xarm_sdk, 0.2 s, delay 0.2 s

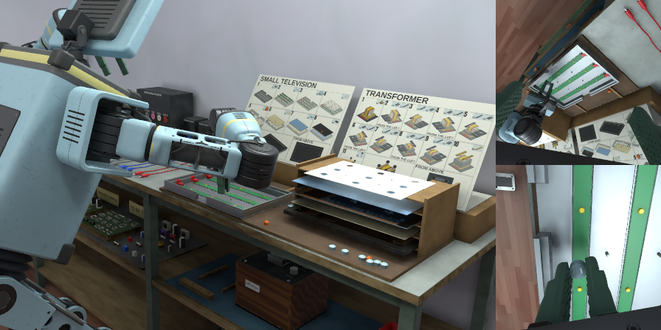R 467 -208 858, 0 -1 -100, 97 24 0, 16. L 368 190 1174, 17 -45 -88, 86 50 -9, 110. Base. Camera -547 -1266 1353, 70 66 -28, 69 -72 3
right.set_servo_cartesian([466.6, -208.4, 857.8, 179.9, 0.3, 103.9])
right.set_gripper_position(123)
left.set_servo_cartesian([367.8, 190.5, 1174.2, -174.3, 28.1, 122.5])
left.set_gripper_position(850)
base.move(0.0, 0.0, 0.0)

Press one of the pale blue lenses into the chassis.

right.set_servo_cartesian([469.3, -155.9, 849.4, 179.9, 0.1, 104.9])
right.set_gripper_position(70)
left.set_servo_cartesian([367.7, 190.5, 1173.7, -174.3, 28.1, 122.6])
base.move(0.0, -0.1, 0.0)
